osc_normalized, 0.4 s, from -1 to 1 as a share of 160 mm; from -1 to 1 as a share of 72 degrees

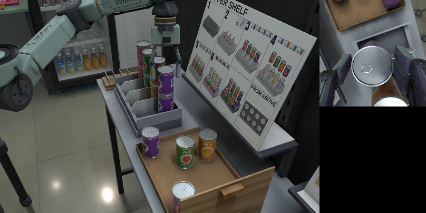R 692 -39 207, -7 -20 -98, -94 34 0, 64. Base. Camera 385 -776 655, 29 75 -59, 93 -37 -1

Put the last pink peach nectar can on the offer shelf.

[-0.054, -0.180, 0.230, -0.009, 0.002, 0.137, -0.07, 0.000, 0.000, 0.000]
